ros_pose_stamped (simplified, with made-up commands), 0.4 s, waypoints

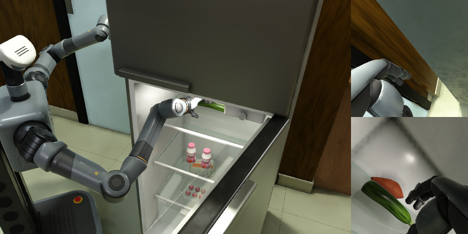R 735 -121 851, 55 19 -81, 68 46 57, 60, tips 17 9 124, 27 85 125, 6 86 125, -16 86 121. L 560 335 914, 0 0 -100, -100 0 0, 96, tips 17 13 122, 29 -106 124, 6 -107 125, -18 -107 121. Camera 201 -1128 1600, 31 76 -58, 92 -38 0
right_pose: {position: {x: 0.7349, y: -0.1214, z: 0.8510}, orientation: {x: 0.465, y: 0.830, z: 0.228, w: 0.207}}
right_gripper: {position: 0.0600}
right_thumb: {thumb_x: 0.0169, thumb_y: 0.0088, thumb_z: 0.1239}
right_index: {index_x: 0.0270, index_y: 0.0849, index_z: 0.1247}
right_middle: {middle_x: 0.0056, middle_y: 0.0856, middle_z: 0.1246}
right_ring: {ring_x: -0.0161, ring_y: 0.0860, ring_z: 0.1212}
left_pose: {position: {x: 0.5603, y: 0.3348, z: 0.9144}, orientation: {x: -0.707, y: 0.707, z: 0.001, w: 0.000}}
left_gripper: {position: 0.0960}
left_thumb: {thumb_x: 0.0168, thumb_y: 0.0126, thumb_z: 0.1220}
left_index: {index_x: 0.0291, index_y: -0.1059, index_z: 0.1235}
left_middle: {middle_x: 0.0056, middle_y: -0.1069, middle_z: 0.1246}
left_ring: {ring_x: -0.0180, ring_y: -0.1070, ring_z: 0.1210}

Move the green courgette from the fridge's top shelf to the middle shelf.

right_pose: {position: {x: 0.8143, y: -0.0511, z: 0.8342}, orientation: {x: 0.465, y: 0.843, z: 0.183, w: 0.199}}
right_gripper: {position: 0.0601}
right_thumb: {thumb_x: 0.0170, thumb_y: 0.0084, thumb_z: 0.1239}
right_index: {index_x: 0.0269, index_y: 0.0851, index_z: 0.1247}
right_middle: {middle_x: 0.0056, middle_y: 0.0857, middle_z: 0.1247}
right_ring: {ring_x: -0.0166, ring_y: 0.0861, ring_z: 0.1212}
left_pose: {position: {x: 0.5602, y: 0.3343, z: 0.9145}, orientation: {x: -0.707, y: 0.707, z: 0.000, w: 0.000}}
